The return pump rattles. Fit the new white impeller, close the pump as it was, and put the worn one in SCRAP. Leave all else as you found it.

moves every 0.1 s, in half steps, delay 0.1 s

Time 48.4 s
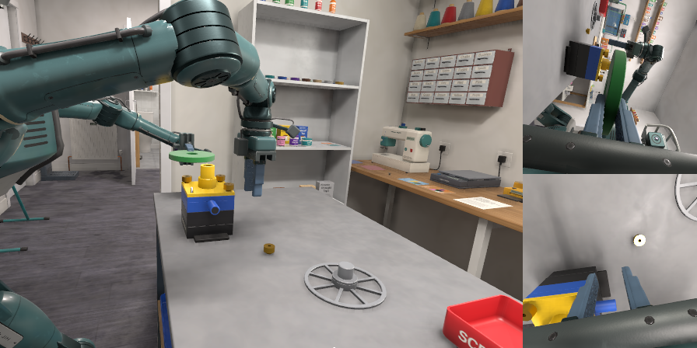C512 R499548428500600500535500406035e483483354 L447543507536500407500400500016e375514513

R451450559500606500500
R451456563500604500500
R449462565500604500500
R449474565500600500500
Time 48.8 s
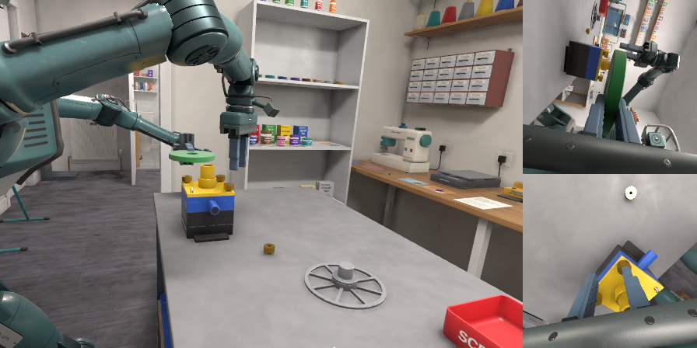C512 R487536443500600500451500413035e475474369 L447543507536500407500400500016e375514513

R452486561500592500500
R460500553500582500500
R471518538500568500500
R483526520500548500500
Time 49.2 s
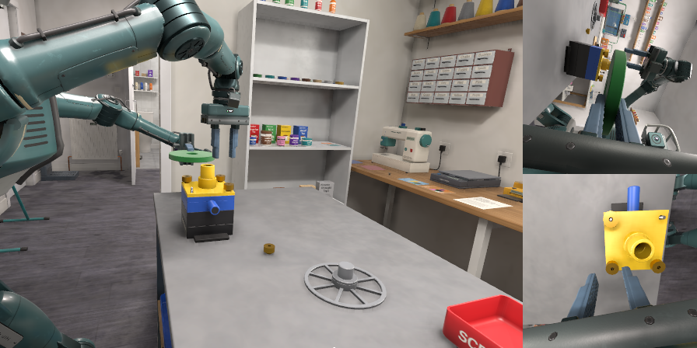C512 R479535453500600500412500452035e469473378 L447543508536500407500400500016e375514513

R494522508
R499512502
R500506500500500500500
hold
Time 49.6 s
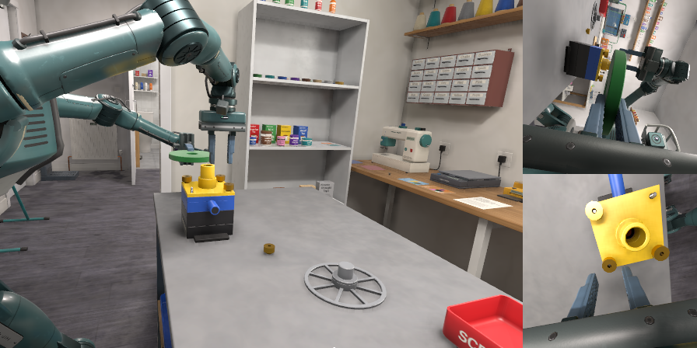C512 R477539455500600500406500466035e467475381 L447543508536500407500400500016e375514513

hold
hold
R501514498
R501530498
R501542498e502510504
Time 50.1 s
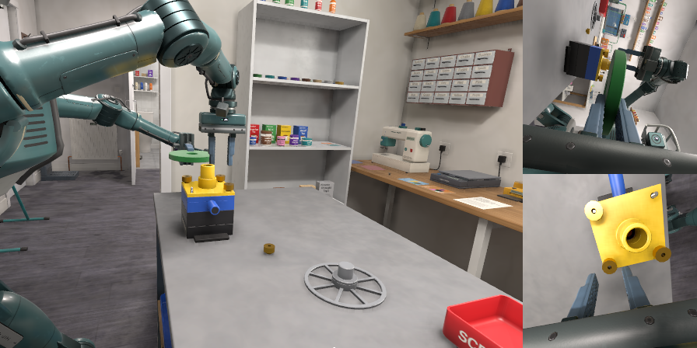C512 R477541455500600500406500466035e468475381 L447543507536500407500400500016e375514513

R501542498
R500532500
R500520500500500500465
R500510500
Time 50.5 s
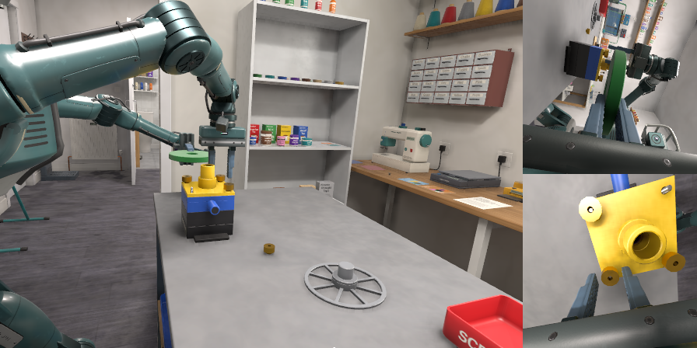C512 R478549455500600500406500466033e468478382 L447543508536500407500400500016e375514513

hold
hold
R500502500500492500500
R500502500500450500500
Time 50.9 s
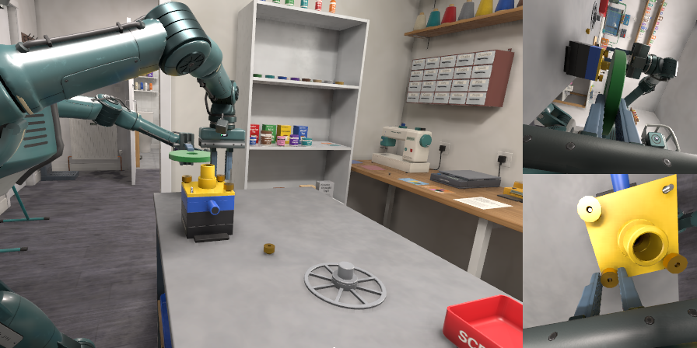C512 R477550455500600500407500464023e468478382 L447543507536500407500400500016e375514513

R500502500500404500500
R500502500500382500500
R500502500500378500500
R500502500499378502500
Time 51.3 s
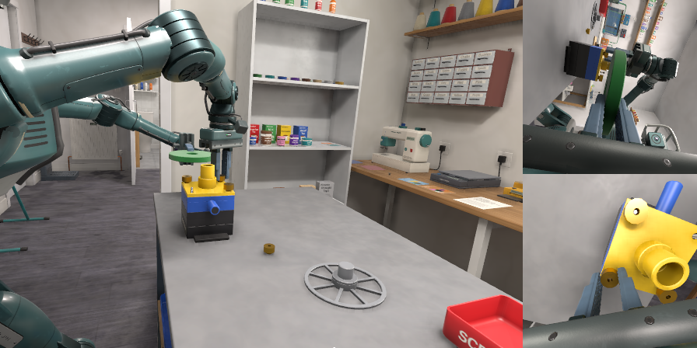C512 R477550455501600500449500414023e470481381 L447543507536500407500400500016e375514513

R500502500500378503500
R500502500500378503500
R500502500499376502500
R500502500500376500500
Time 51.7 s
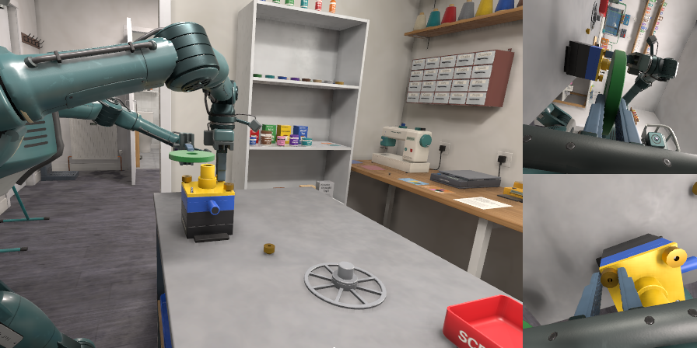C512 R477550455500600500546500411023e473485380 L447543507536500407500400500016e375514513

R500502500499378502500
R500502500499378502500
R500502500499378502500e503508500
R500502500500376503500
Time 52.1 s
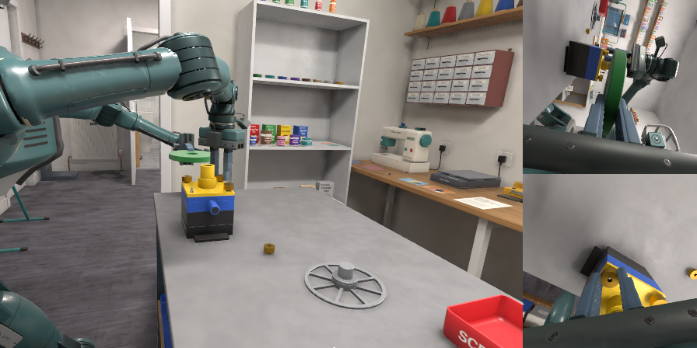C512 R477550455501600500595500469023e474488380 L447543507536500407500400500016e375514513

R500502500500376503500
R500500500499378502500
R500500500499380502500
R500500500500378503500
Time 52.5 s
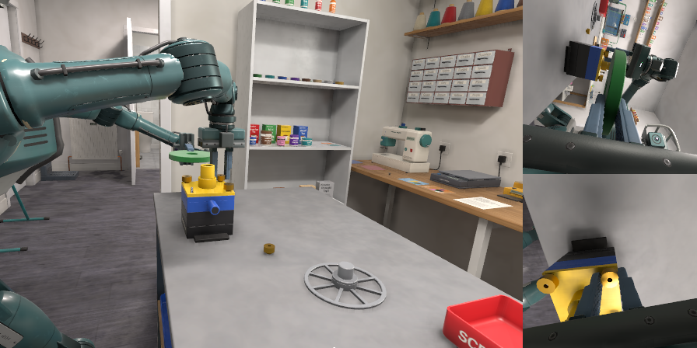C512 R477550455501600500576499565023e475491380 L447543507536500407500400500016e375514513

R500500500499378502500
R500500500499380502500
R500500500499378502500
R500500500499378502500
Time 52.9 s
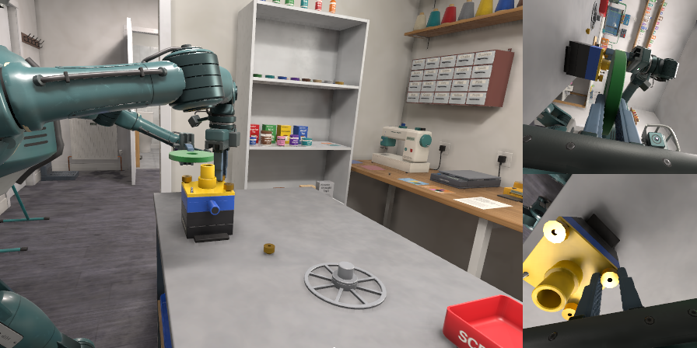C512 R478549455501600501496499600023e476493379 L447543507536500407500400500016e375514513

R500500500499378502500
R500500500499378502500
R500500500499388502500e498500503
R500500500499428502500
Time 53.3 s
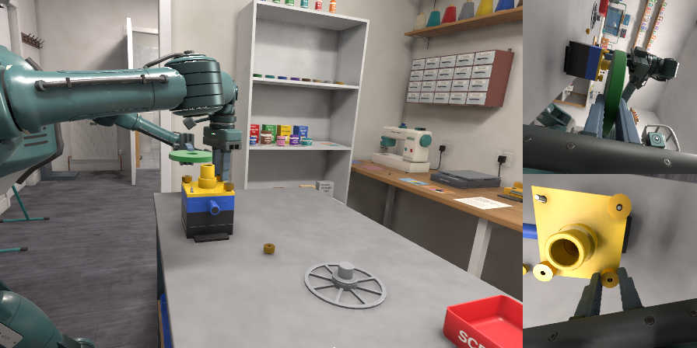C512 R478549455500600501421500561023e476495379 L447543507536500407500400500016e375514513

hold
R500500500500496500500
hold
hold
R500500500500500500512
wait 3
